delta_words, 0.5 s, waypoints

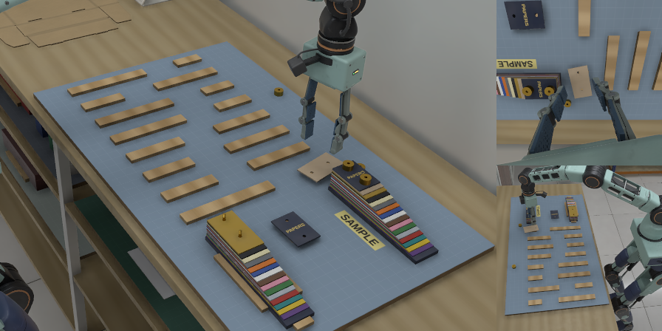R 181 790 1162, -1 100 -1, -76 0 65, 55. Base. Camera 894, 3 60 80, 100 -5 0

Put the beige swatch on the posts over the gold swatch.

R right 9 down 32 away 12 cw 4 B500500500
